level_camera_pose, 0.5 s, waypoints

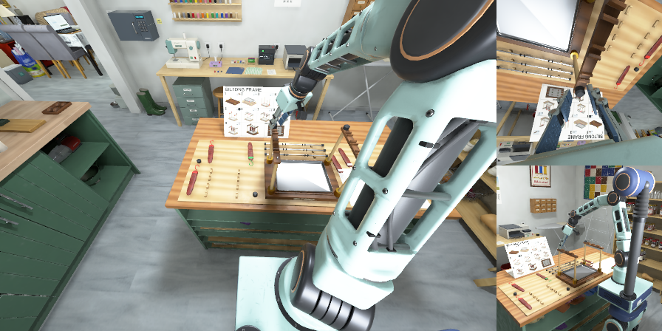R 122 415 589, -20 91 37, -88 0 -47, 37. Base. Camera 717, 0 76 65, 100 0 0
R531604397480591537412500453037 B500500500

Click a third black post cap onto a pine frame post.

R525598395472588539431511428037
